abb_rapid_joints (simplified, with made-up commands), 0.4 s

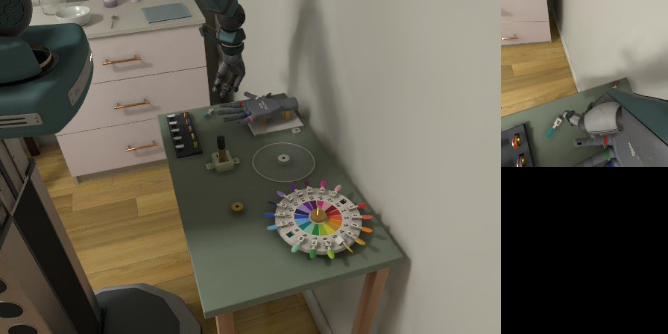R joints -47 75 66 39 8, 425 423 871, -47 -38 -80, 62 50 -60, 0, tips 51 45 118, 20 47 121, 5 31 90. Torso joints 824. Base. Camera 374 -697 1517, 9 76 -64, 99 -13 -2
MoveAbsJ [-47.2,75.1,66.1,38.6,8.2], v10, fine, tool0;
g_MoveTo 0.0;
Set_thumb [51.4,45.0,117.9];
Set_index [20.1,47.3,121.1];
Set_middle [5.4,31.2,90.0];
Set_torso [824.4];
Set_base [0.0,0.0,0.0];

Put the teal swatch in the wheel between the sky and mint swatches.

MoveAbsJ [-48.9,75.1,68.3,36.5,0.7], v60, fine, tool0;
Set_thumb [55.6,45.9,116.4];
Set_index [20.1,47.1,121.0];
Set_middle [5.4,33.7,81.8];
Set_base [0.2,0.0,0.0];
